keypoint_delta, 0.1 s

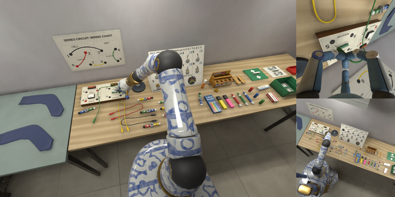R -211 722 620, -64 74 21, -71 -67 23, 2, tips 0 -9 131, 8 4 132, -9 4 132. Base. Head -14 53. Camera 813, 0 80 60, 100 0 0

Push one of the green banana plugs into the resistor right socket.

R500507500497498501503504499t500501500i496499498m504499498 B500500500 E500499
